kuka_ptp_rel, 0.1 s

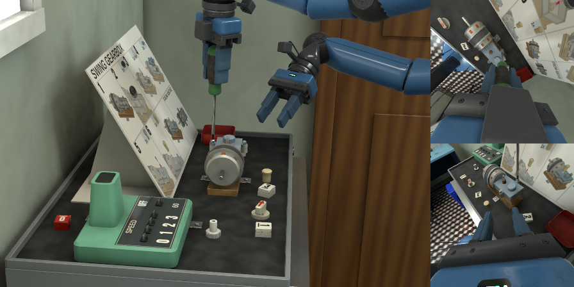R joints 15 11 90 55 -86 106, 573 -160 100, 38 74 -55, 89 -45 0, 42. L joints -25 62 39 0 -99 71, 683 -63 214, 3 -2 -100, 72 -69 4, 30. Torso joints 845. Base. Camera 428 1333 596, 17 -92 -35, -98 -18 2

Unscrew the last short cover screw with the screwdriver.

L: PTP_REL {A1 0.01, A2 0.22, A3 -0.37, A4 -0.04, A5 0.16, A6 10.79}
L: GRIP(0.0)
